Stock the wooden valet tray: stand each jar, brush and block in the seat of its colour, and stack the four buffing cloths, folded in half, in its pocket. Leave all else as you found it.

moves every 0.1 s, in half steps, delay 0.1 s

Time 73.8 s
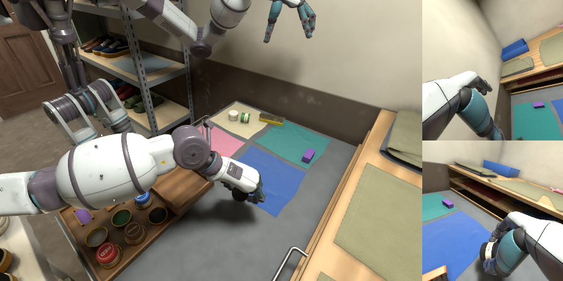C540 R517627345513595529592500460042t522524653i530586655m505588655e374577308 L565546455516599495406517529119t521514652i530370654m506370654e485572538

R459504409532514483500e417480472
R460506411532514483500e424478475
R459512414532514483500e430476480
R464520420531514481500e443478484
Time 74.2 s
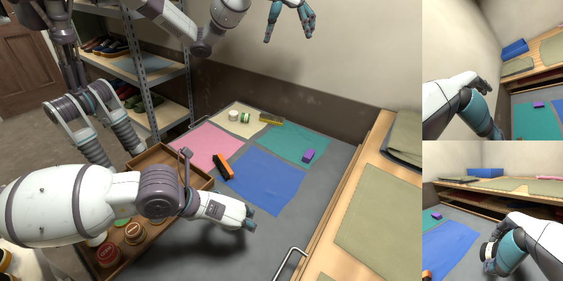C540 R510628328526584547587500451042t522524653i530586655m505588655e357573302 L565546455516599495406517529119t521514652i530370654m506370654e485572538

R470544440527512483500
R476562463522508487500
R487552482513504491500
R495536489508502494500
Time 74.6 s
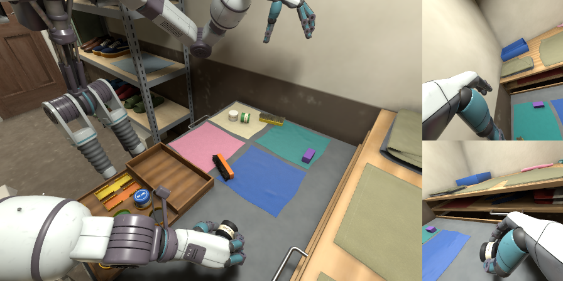C540 R504635316539570560583501445042t522524653i530586655m505588655e349570300 L565546455516599495406517529119t521514652i530370654m506370654e485572538

R498518497
R497508500
hold
hold
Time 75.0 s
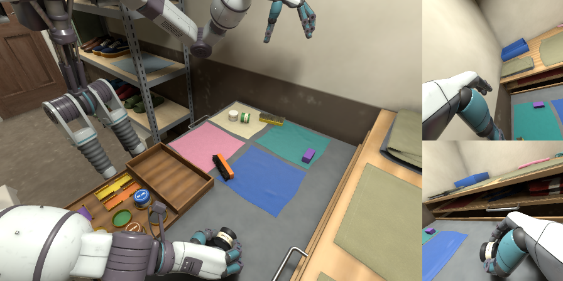C540 R503639315541567562583500444042t522524653i530586655m505588655e349571301 L565546455516599495406517529119t521514652i530370654m506370654e485572538

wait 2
R500504500
R500506500
R498508501
R501506502499502498500
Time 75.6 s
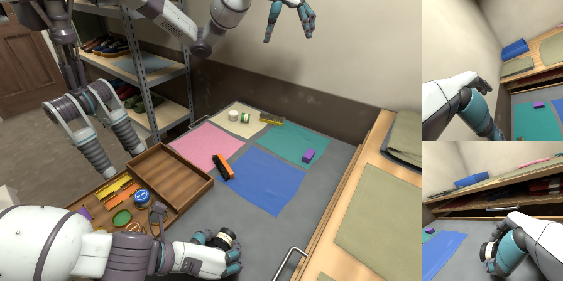C540 R503640315541567562583500444042t522524653i530586655m505588655e349571301 L565546455516599495406517529119t521514652i530370654m506370654e485572538

R501508502
R500508500
R500508500t502519496
R498506501
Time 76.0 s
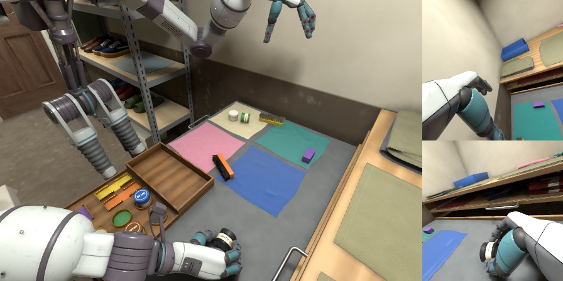C540 R503641315542567561582500443042t522524653i530586655m505588655e349572302 L565546455516599495406517529119t521514652i530370654m506370654e485572538

R500508503
R500500500
hold
hold
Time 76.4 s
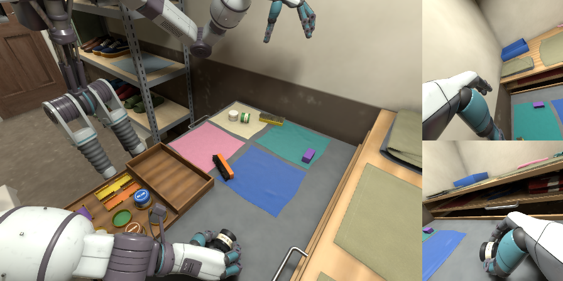C540 R503642315542567561582499443042t523525653i530586655m505588655e349572302 L565546455516599495406517529119t521514652i530370654m506370654e485572538

hold
hold
hold
R501500502t500509499i499494499m501497499
Rt501500500i500499500m500499500
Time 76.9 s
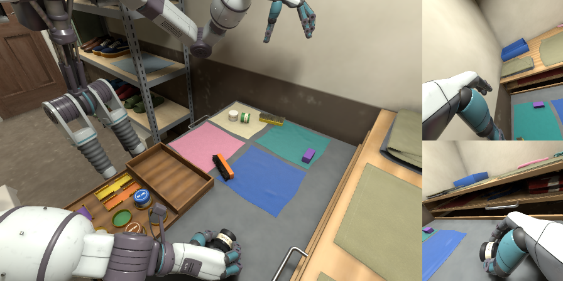C540 R503642315542567561582500443042t523525653i530586655m505588655e349572302 L565546455516599495406517529119t521514652i530370654m506370654e485572538

Rt500499500i500501500m500501500
hold
Rt500500499i500501500m500501500
Rt500499500i500501500m500502500
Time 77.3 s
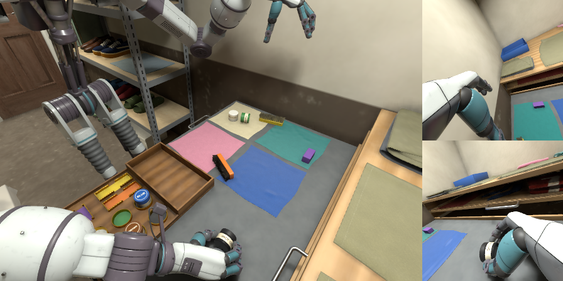C540 R503642315542567561582500443046t523522653i530588655m506589655e349572302 L565546455516599495406517529119t521514652i530370654m506370654e485572538

Rt500496500i500505500m500506500
Rt499492500i500512499m500509499
Rt499492500i500513500m500510500
Rt499495500i500508500
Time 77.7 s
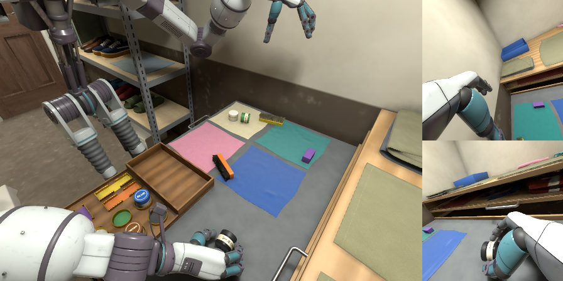C540 R503642315542567561582500443059t522517653i530596654m505596654e349572302 L565546455516599495406517529119t521514652i530370654m506370654e485572538

Rt499499500
hold
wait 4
R500500500498500501500
R501498502495500503500
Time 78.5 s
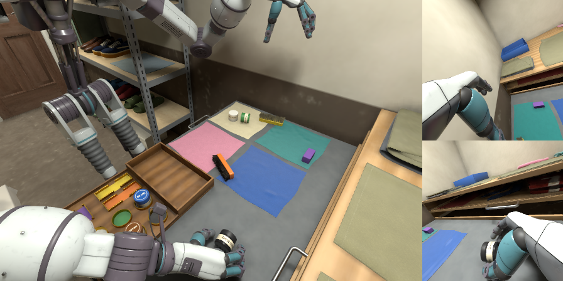C540 R503642315542567561582500443066t521515653i530601655m505601655e349572302 L565546455516599495406517529119t521514652i530370654m506370654e485572538

R501498504490498507500
R502498506484498511500
R503498505479500515500
R505496507474500518500
